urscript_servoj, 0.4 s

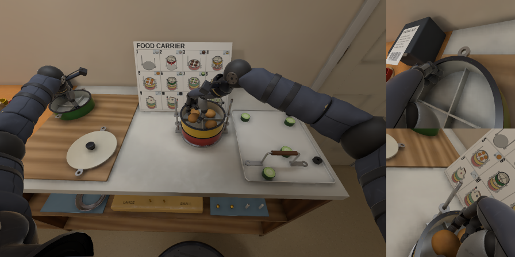R joints 82 15 -80 82 87 -58 12, 544 103 977, -19 12 -98, 55 84 0, 21, tips 15 21 124, 15 70 125, 7 44 69, -10 41 61, -21 40 56. L joints 55 58 -38 49 38 -65 44, 594 687 892, 0 0 -100, -55 -83 0, 96, tips 13 18 118, 21 -124 111, 5 -121 114, -12 -124 109, -31 -125 84. Torso joints 671. Base. Head 12 48. Camera 128 17 1381, 65 14 -74, 21 -98 0
servoj([1.4368, 0.2599, -1.4009, 1.4333, 1.5128, -1.0120, 0.2180]) # right
rq_move(200) # right
set_thumb([0.015, 0.021, 0.124]) # right
set_index([0.015, 0.070, 0.125]) # right
set_middle([0.007, 0.044, 0.069]) # right
set_ring([-0.010, 0.041, 0.061]) # right
set_little([-0.021, 0.040, 0.056]) # right
servoj([0.9649, 1.0065, -0.6696, 0.8585, 0.6678, -1.1392, 0.7593]) # left
rq_move(0) # left
set_thumb([0.013, 0.018, 0.118]) # left
set_index([0.021, -0.124, 0.111]) # left
set_middle([0.005, -0.121, 0.114]) # left
set_ring([-0.012, -0.124, 0.109]) # left
set_little([-0.031, -0.125, 0.084]) # left
set_torso([0.671])
set_base([0.000, 0.000, 0.0000])
set_head([0.2098, 0.8364])

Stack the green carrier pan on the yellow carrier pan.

servoj([1.3752, 0.2619, -1.4225, 1.4281, 1.4667, -0.9635, 0.2041]) # right
rq_move(240) # right
set_thumb([0.015, 0.025, 0.123]) # right
set_index([0.015, 0.065, 0.124]) # right
set_middle([0.007, 0.044, 0.066]) # right
set_ring([-0.010, 0.042, 0.058]) # right
set_little([-0.021, 0.041, 0.054]) # right
servoj([0.9385, 1.0271, -0.6642, 0.9157, 0.6723, -1.1592, 0.7892]) # left
set_thumb([0.016, 0.050, 0.089]) # left
set_index([0.021, -0.135, 0.103]) # left
set_middle([0.003, -0.140, 0.101]) # left
set_ring([-0.013, -0.137, 0.099]) # left
set_little([-0.031, -0.126, 0.082]) # left
set_base([0.000, 0.000, -0.0002])
